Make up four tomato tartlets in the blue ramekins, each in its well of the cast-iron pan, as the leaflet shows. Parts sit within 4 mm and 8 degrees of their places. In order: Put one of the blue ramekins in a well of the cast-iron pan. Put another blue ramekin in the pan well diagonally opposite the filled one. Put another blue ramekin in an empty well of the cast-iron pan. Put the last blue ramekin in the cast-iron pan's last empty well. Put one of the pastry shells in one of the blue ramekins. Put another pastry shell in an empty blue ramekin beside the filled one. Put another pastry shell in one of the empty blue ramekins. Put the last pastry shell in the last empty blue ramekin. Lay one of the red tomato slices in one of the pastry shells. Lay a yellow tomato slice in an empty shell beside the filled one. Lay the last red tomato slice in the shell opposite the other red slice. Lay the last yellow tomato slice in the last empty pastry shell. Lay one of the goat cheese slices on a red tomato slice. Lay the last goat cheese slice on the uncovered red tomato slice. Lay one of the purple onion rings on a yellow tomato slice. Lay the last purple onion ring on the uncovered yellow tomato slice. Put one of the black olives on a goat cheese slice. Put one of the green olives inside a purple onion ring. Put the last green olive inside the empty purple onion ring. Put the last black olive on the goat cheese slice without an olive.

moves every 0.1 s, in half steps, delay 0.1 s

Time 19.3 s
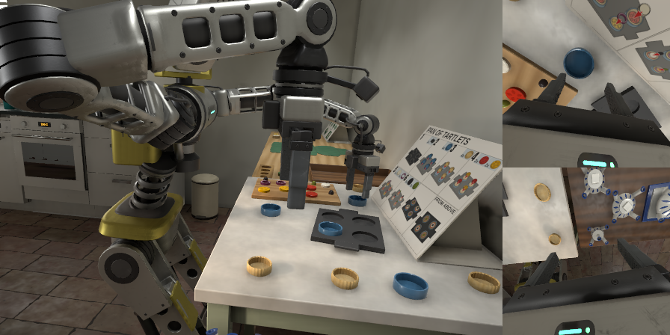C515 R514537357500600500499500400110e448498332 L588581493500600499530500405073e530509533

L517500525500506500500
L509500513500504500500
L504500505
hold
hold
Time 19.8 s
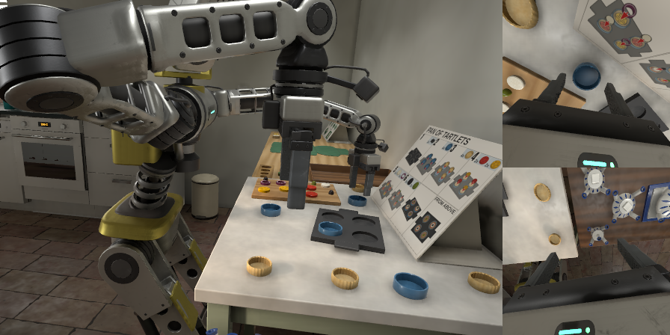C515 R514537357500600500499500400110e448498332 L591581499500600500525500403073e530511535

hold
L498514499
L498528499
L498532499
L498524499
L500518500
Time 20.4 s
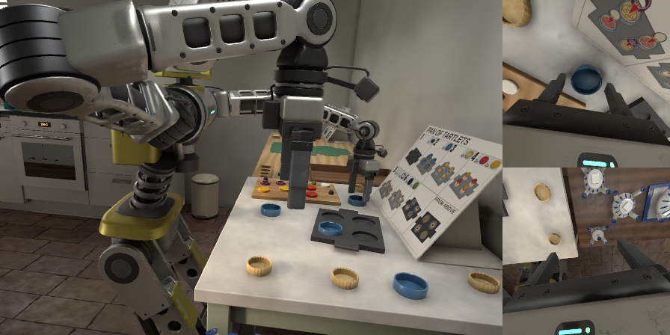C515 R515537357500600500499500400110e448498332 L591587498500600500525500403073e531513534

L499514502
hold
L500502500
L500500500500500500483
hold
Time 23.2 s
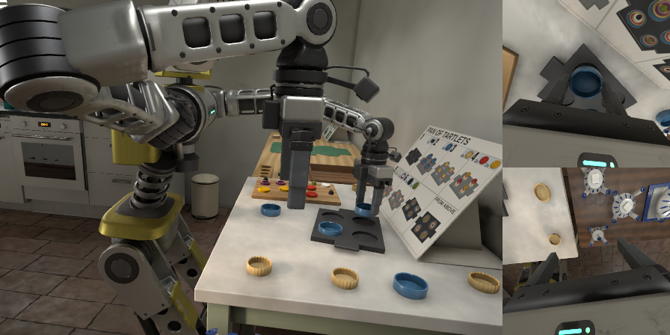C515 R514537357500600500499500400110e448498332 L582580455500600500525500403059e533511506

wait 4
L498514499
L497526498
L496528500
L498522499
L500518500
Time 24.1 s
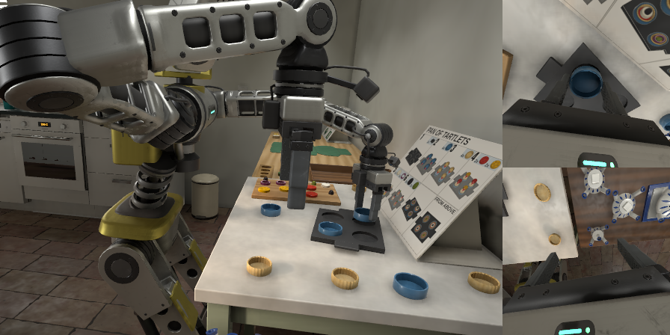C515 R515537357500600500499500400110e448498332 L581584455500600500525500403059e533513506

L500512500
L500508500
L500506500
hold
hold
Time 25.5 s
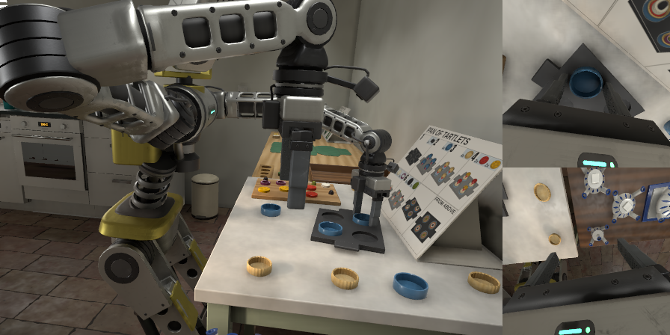C515 R514537357500600500499500400110e448498332 L581587455500600500525500403067e533515506

L498474503
L494462510
L489450521500500500503
L483442534
L474436548
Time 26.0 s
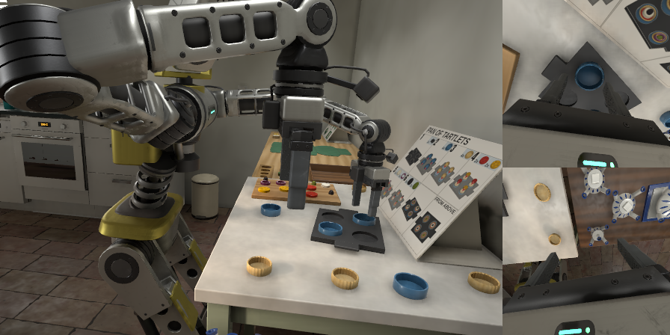C515 R515537357500600500499500400110e448498332 L579578458500600500525500403070e533507513

L469432556e485442569
L467428560
L468428562
L467428564
L465428563
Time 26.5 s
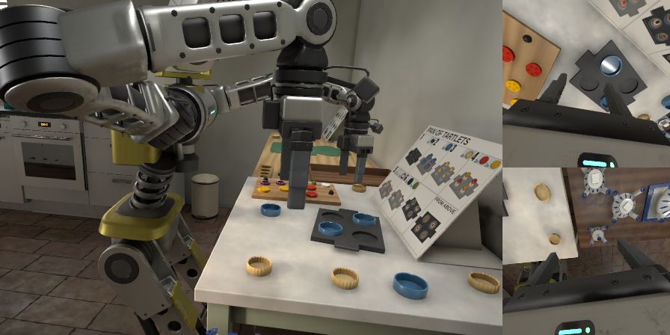C515 R514537357500600500499500400110e448498332 L571559474501600500525499403070e526493533

L466428561
L468428562
L468428562
L465428563e456470550
L466428561e454472547
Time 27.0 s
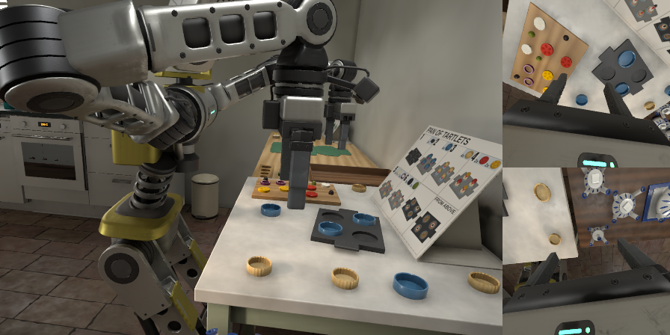C515 R514537357500600500499500400110e449498332 L563541489501600499525499403070e518487546

L468428562e456478543
L469432561e458484540
L470438555e462486533
L477450544
L483464530
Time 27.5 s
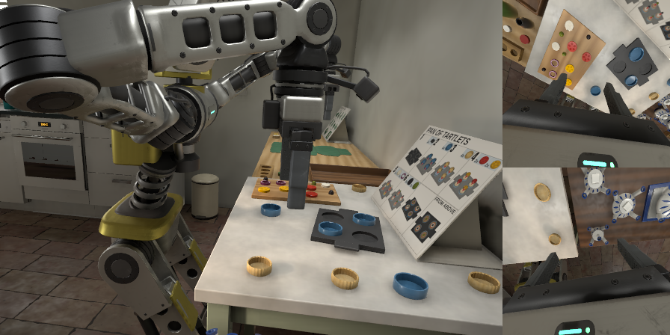C515 R514537357500600500499500400110e448498332 L553521506500600499525499403070e505481559

L491478518
L496490510
L500496504
hold
hold
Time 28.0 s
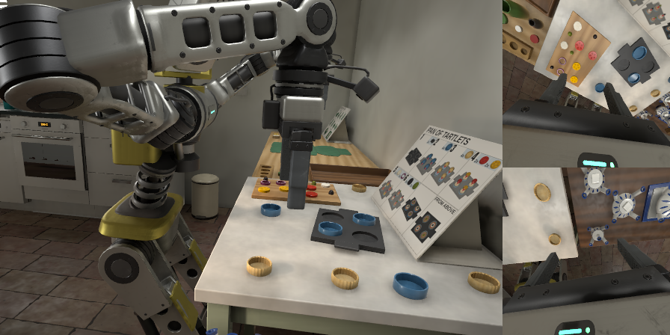C515 R514537357500600500499500400110e448498332 L551516510500600500525500403070e503480561

hold
hold
R502502504503500499500
R506506509506500499500
R512510515511500498500e510524492
R515514521515500495500e514536490
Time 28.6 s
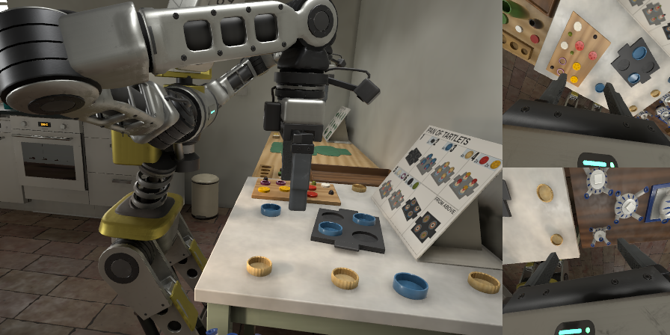C515 R515537358501600503499503400110e449498332 L551516510500600500525500403070e503480561

R520516529519500496500e516540489
R526518538522500495500e527540491
R531518548525498494500e534548491
R535514560528496494500e543552492
R538510571529494495500
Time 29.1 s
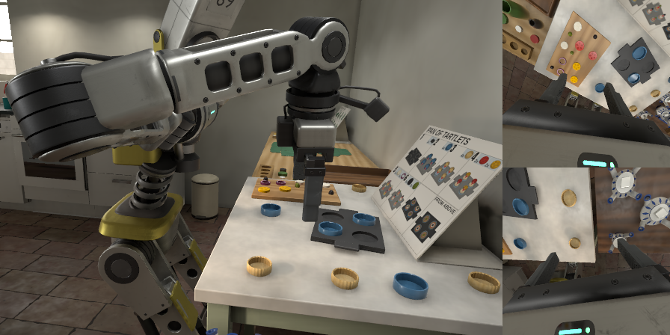C515 R523542370505596526501526403110e457513329 L551517510500600500525500403070e503480561

R543506582528490497500
R543500593530488498500e575548505
R539494603527484498500e578534511 L500500500
R533484613524482499500e589522521
R527478621522480499500e597516530
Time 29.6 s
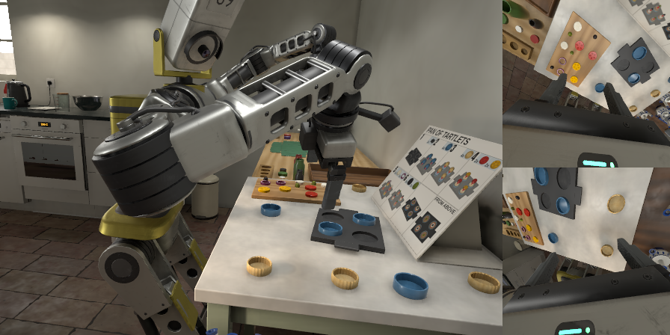C515 R533542393503588548512547413110e473523331 L551517510500600500525500403070e503480561

R520472626518478502500e600502540
R507470630513476501500e597488545
R496470630506474502500e596470554
R485472625499474502500e592460563 Le501500498
R474476619493476500500e582446569
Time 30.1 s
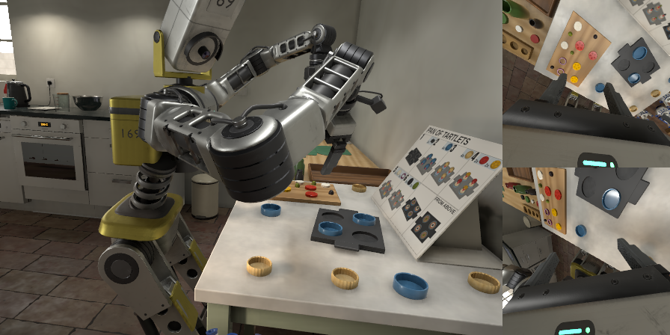C515 R535534428489582556530557423110e501522342 L551516510500600500525500403070e503480561

R467484612488480497500e572436577
R462490601483482497500e560428581
R460500589481484497500e546424581
R462508575477488495500e531420581
R463514562475490491500e520420581
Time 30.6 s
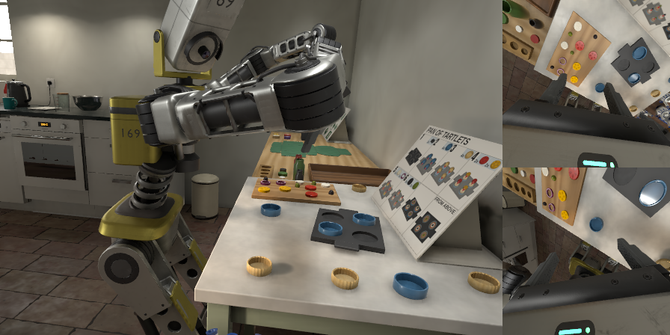C515 R526532456481590540545544422110e519504363 L551516510500600500525500403070e503480561

R468520551473494490500e509424579
R473524539474496488500e500430575
R479526529476498489500e492436568
R486524522477502488500e486442562
R491524514480502487500e484452556
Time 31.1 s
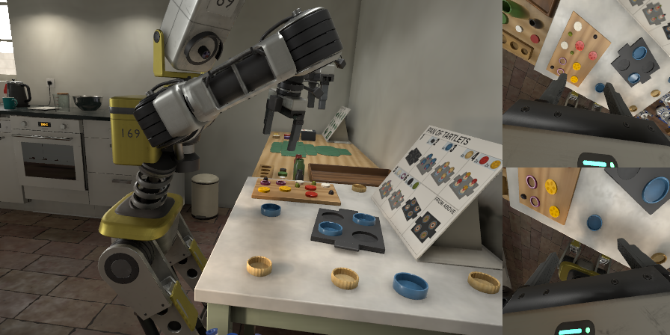C515 R518538467489598516551519416110e521484385 L551516510500600500525500403070e503480561

R495522508481502488500e483460549
R498516506485502490500e484468540
R501512503488504493500e485476531
R500510500492502495500e490484520
R500506500e494490510
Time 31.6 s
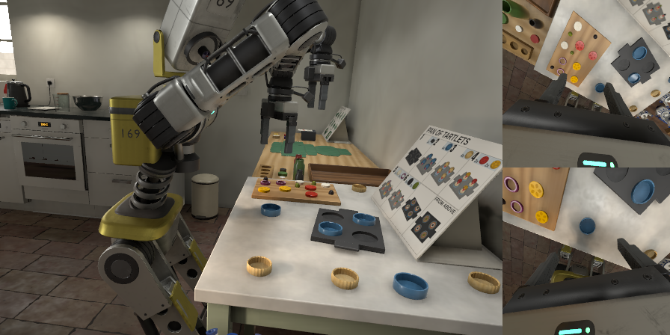C515 R517543469499600501549501413110e517473397 L551517510500600500525500403070e503480561

Re498494503
hold
hold
hold
R500522500498506499463
R500544500498510499500
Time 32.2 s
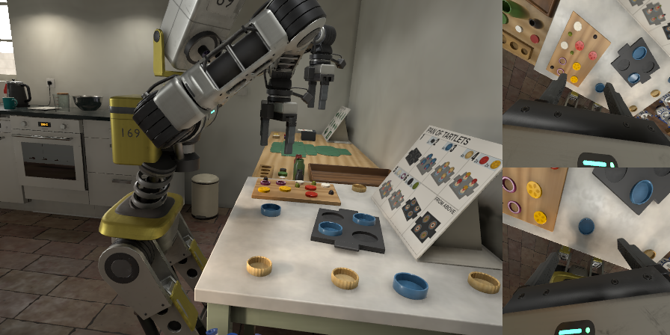C515 R517544469500600500550500413110e516472399 L551516510500600500525500403070e503480561

R501564498500514500500
R503576499501516498500
R500582500501516498500e514522523
R500582500500516500500e513522527
R503582499500516500500e515524528
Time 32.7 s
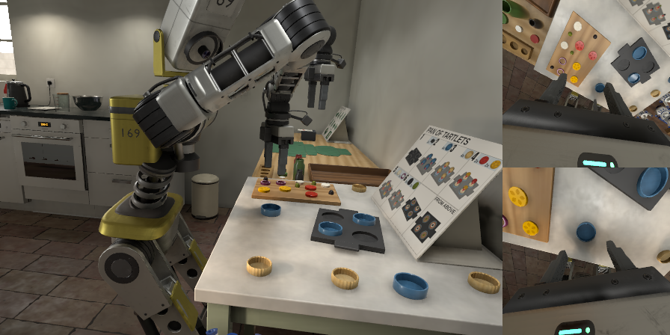C515 R518563469500600500537499407073e521478405 L551517510500600500525500403070e503480561

R503578499501516498500
R500560500501512498500
R500538500500508500500
R500520500
R500510500500502500500
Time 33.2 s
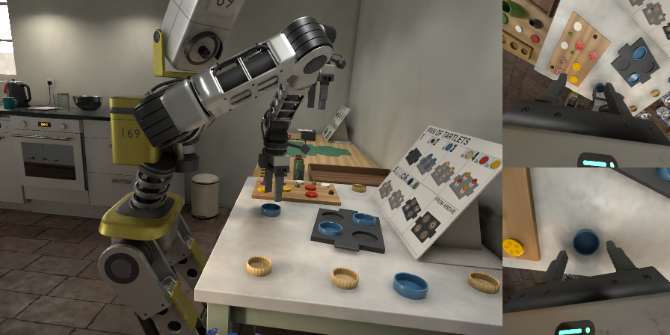C515 R518579469501600499526499404073e523483410 L551516510500600500525500403070e503480561

R500504500
hold
hold
R498514499502500501500
R496528500
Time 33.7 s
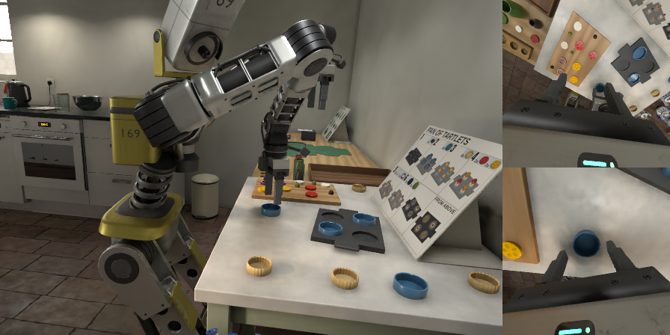C515 R518581469501600500525500403073e524484411 L551516510500600500525500403070e503480561

R496532500
R496526500
R498520499
R500514500
hold
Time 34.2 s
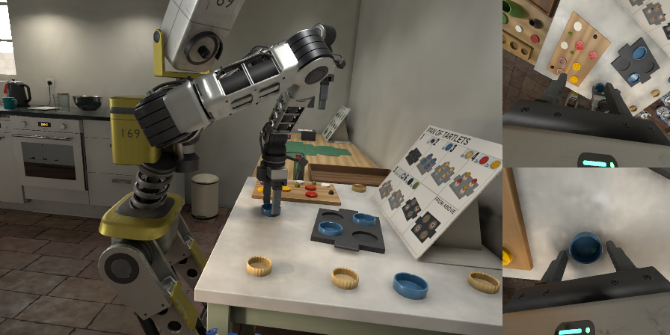C515 R517588469500600500525500403073e525488413 L551516510500600500525500403070e503480561

R500502500
R500500500500500500483
hold
hold
hold
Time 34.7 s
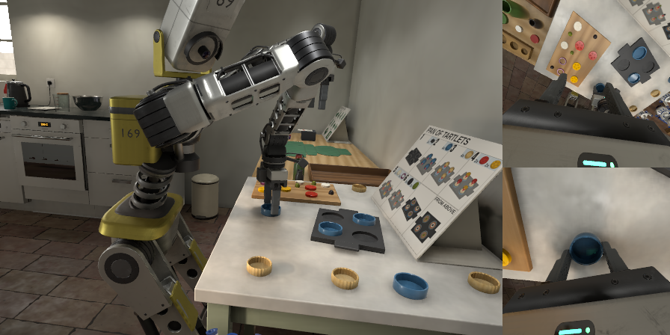C515 R517588469500600500525500403058e525488413 L551516510500600500525500403070e503480561

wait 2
R500492500
R500480500500502500500
R506466499500508500500e490476489
R514458497500512500500
R535460494500518500500
R557468489500522500500
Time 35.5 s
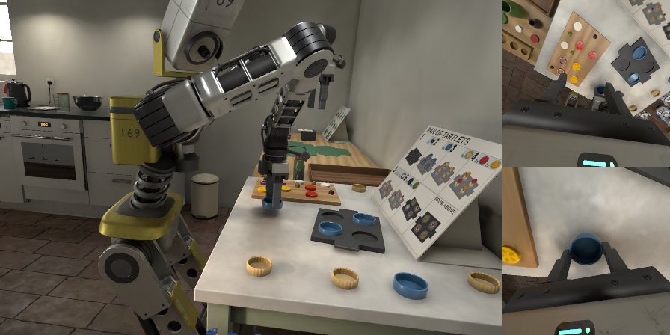C515 R519581468500600500519500402058e524483409 L551516510500600500525500403070e503480561

R570482487500524500500
R575494486500522500500
R575500486500522500500
R575500486500524500500e505514492
R575500486498524499500
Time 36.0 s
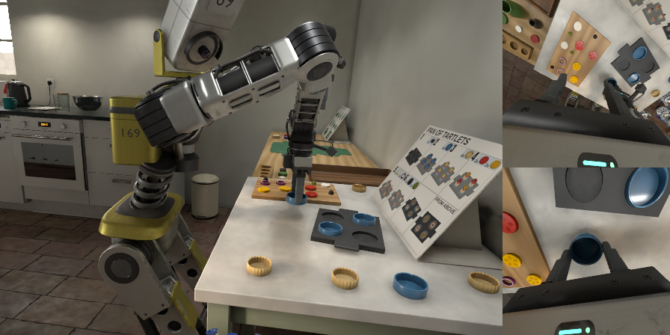C515 R539577465500600500497500400058e526487403 L551516510500600500525500403070e503480561

R575502486499522497500
R573506485501522498500
R571508486500520500500
R553506491500514500500
R534504495500510500500
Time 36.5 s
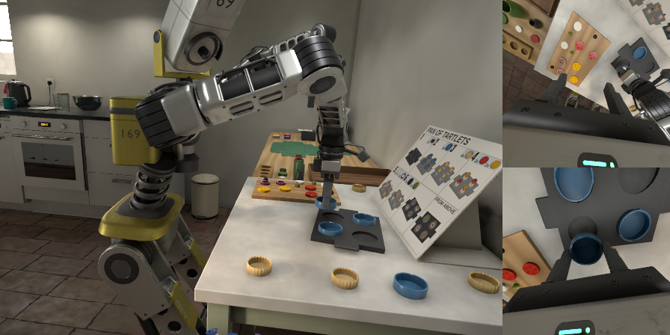C515 R557578461500600500478500402058e528492403 L551516510500600500525500403070e503480561

R518502497
hold
R503500499
hold
R500498500501502498500
hold
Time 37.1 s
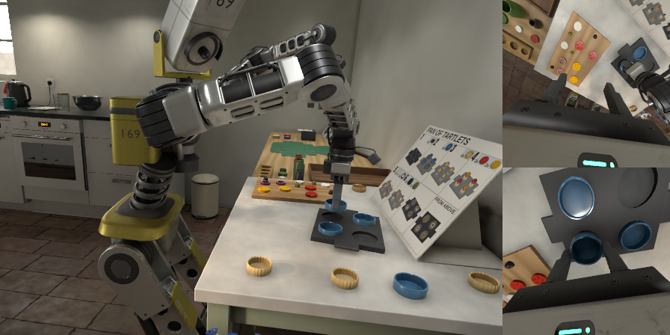C515 R562579460500600500474500403058e529495404 L551516510500600500525500403070e503480561

R500500500
hold
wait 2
R497514501
R496526502
R494530501
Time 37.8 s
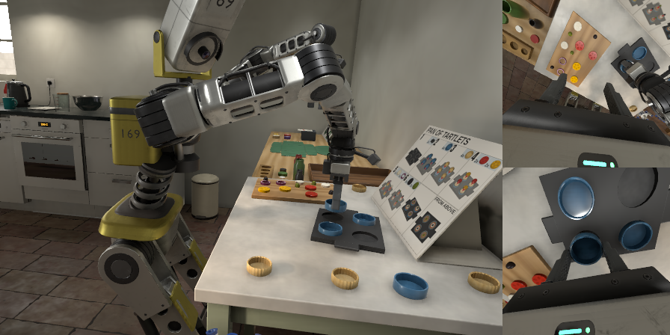C515 R562580461501600501473501404058e529495403 L551516510500600500525500403070e503480561

R497524501
R497518501e502504511
R500512500
R502506501
R500506500
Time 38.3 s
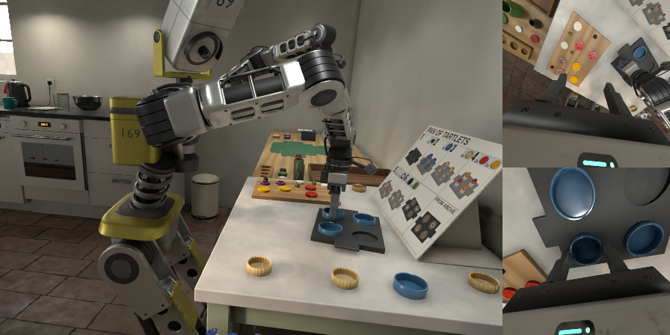C515 R561586461500600500473500404058e529497405 L551516510500600500525500403070e503480561

hold
hold
R500500500
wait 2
R500500500500500500509
hold
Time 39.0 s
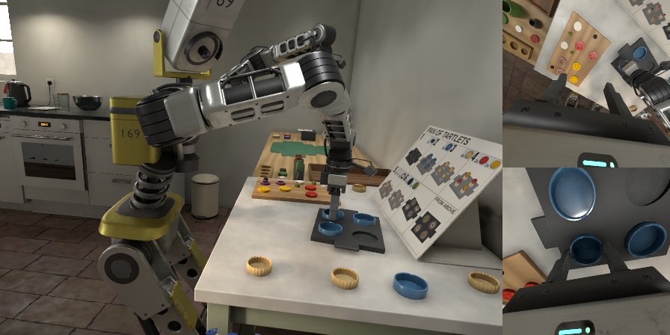C515 R561587461500600500473501404060e530498405 L551516510500600500525500403070e503480561

hold
hold
R500496500
R500488500
R502478494
R504472479
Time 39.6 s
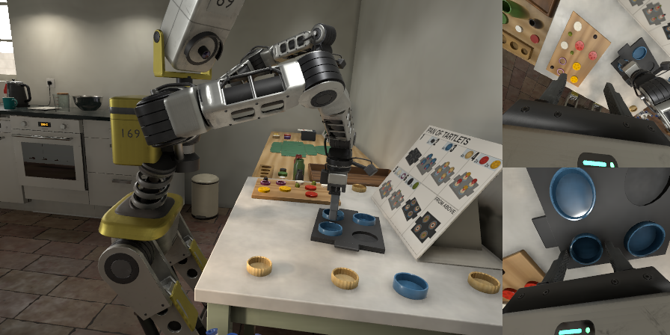C515 R561586461500600500473501404067e529497405 L551516510500600500525500403070e503480561

R510476459499500502506
R515484436
R518494419
R520498409
R522500402e486512420
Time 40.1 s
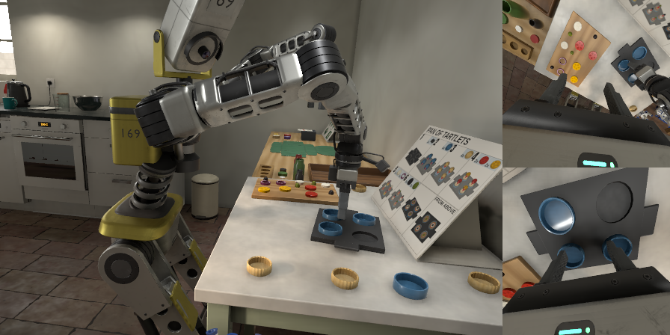C515 R564581447500600500473500404073e528494394 L551516510500600500525500403070e503480561

R522500402
R522502402e482520427
R523500403e478522429
R523500401
R522500402
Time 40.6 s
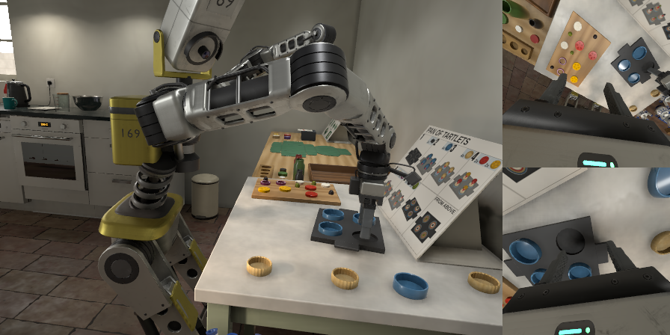C515 R570581421500600500473500404073e523498373 L551516510500600500525500403070e503480561

R522500402
R522500402
R521500407e477526457
R520500413
R514502429
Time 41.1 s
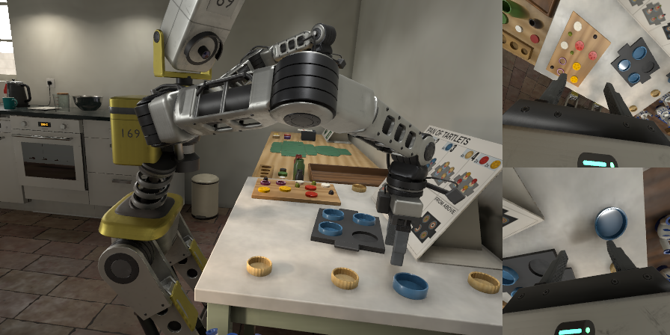C515 R576581395500600500473500404073e517503360 L551516510500600500525500403070e503480561

R511500453
R508500472
R504500486
R502500494
hold
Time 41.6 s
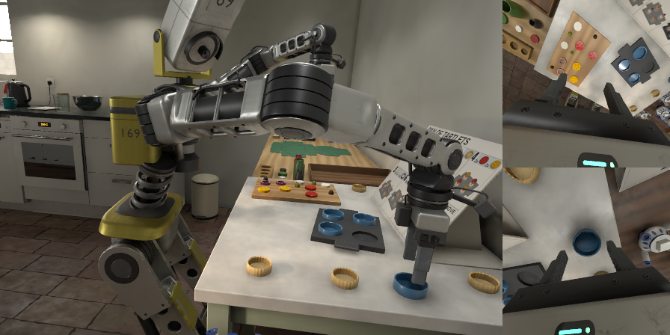C515 R578581382500600500473500404073e514506356 L551516510500600500525500403070e503480561

hold
hold
R500514500
R501528498
R499530497
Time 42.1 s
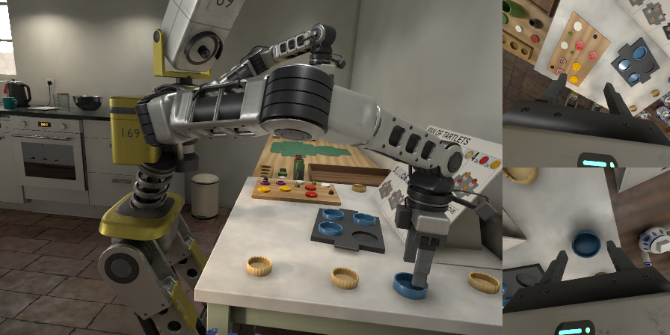C515 R578583382500600500473500404073e514506356 L551516510500600500525500403070e503480561

R499526497
R500518500
R500512500
R500506500
R500504500
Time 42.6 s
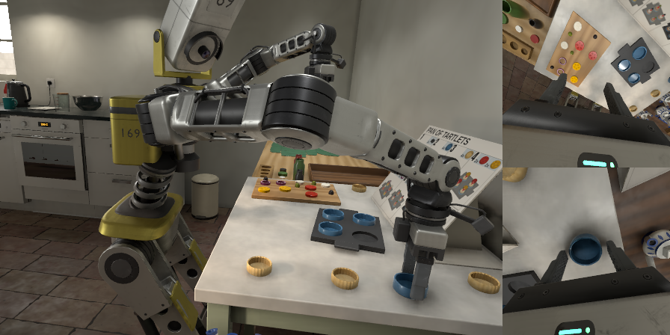C515 R579588382500600500473500404073e515509356 L551516510500600500525500403070e503480561

hold
hold
R500498500500500500483
hold
R500500500
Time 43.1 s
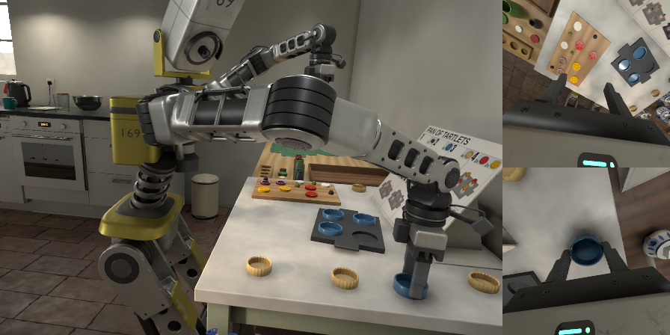C515 R579588382500600500473500404059e515509357 L551516510500600500525500403070e503480561

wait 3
R500490500
R499480502
R498468506
R499460516
R498460541e502476511
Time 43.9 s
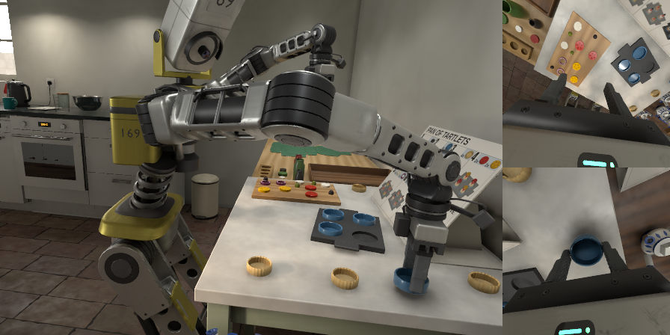C515 R578585382500600500473500404059e515508356 L551516510500600500525500403070e503480561

R494470565e511472524
R493484578
R494494581
R493500583
R493500583
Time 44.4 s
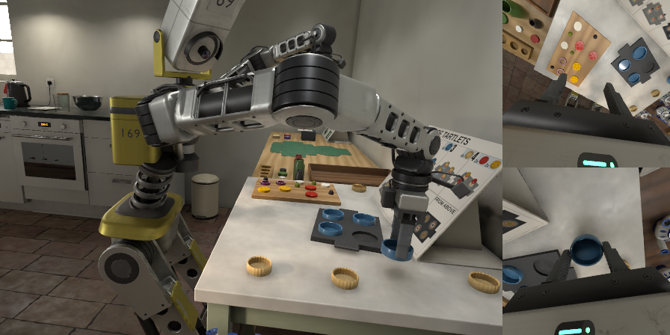C515 R577578401500600500473500404059e520502365 L551516510500600500525500403070e503480561

R494500584
R493502583
R492506580
R493508574e519498548
R496506554
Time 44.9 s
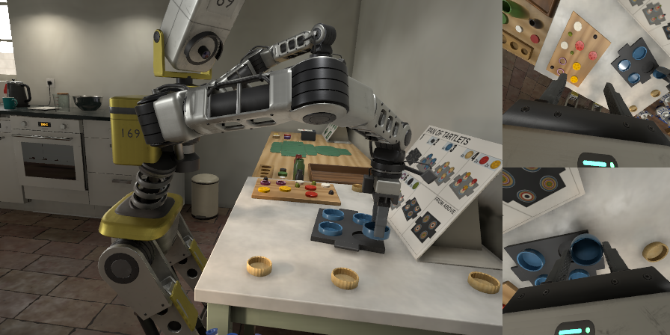C515 R575579422500600500473500404059e525502374 L551516510500600500525500403070e503480561

R497502534
R498502518
hold
hold
R500500500
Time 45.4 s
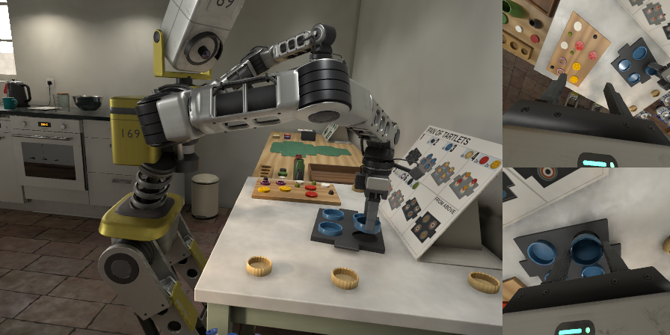C515 R574580430500600500473500404059e527502381 L551516510500600500525500403070e503480561

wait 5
R499512502
R497524501
R497528501
R498524499
R500516500
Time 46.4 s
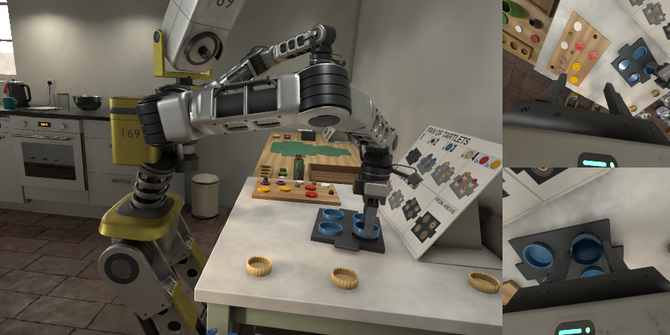C515 R574584431500600500473500404059e528505381 L551516510500600500525500403070e503480561

R500510500
R500508500
R500506500
hold
hold
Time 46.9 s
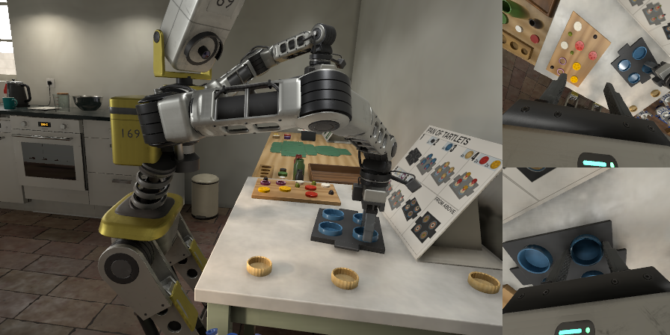C515 R574587431500600500473500404059e528506381 L551516510500600500525500403070e503480561

R500500500
hold
hold
R500500500500500500508
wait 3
R500496500
R500488500
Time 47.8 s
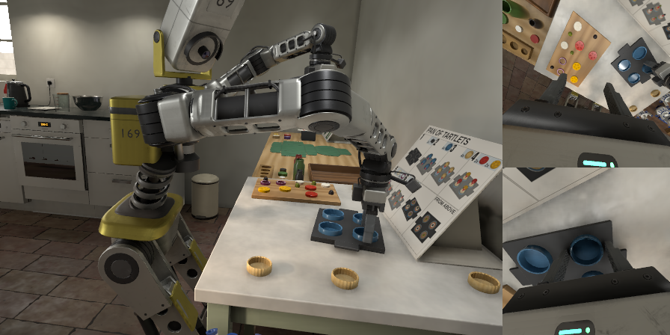C515 R574587431500600500473500404067e528506381 L551516510500600500525500403070e503480561

R496478495
R487472483
R479476463500500500460
R468486442500500500460
R461494430500500500460e464482434
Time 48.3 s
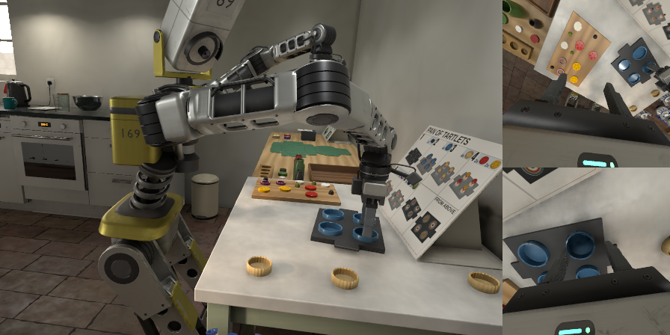C515 R570581425500600500473500404038e524502372 L551516510500600500525500403070e503480561

R460498429e459484434
R460500429e459492438
R458502428e454498438
R458502428e449510435
R459502427e445520434
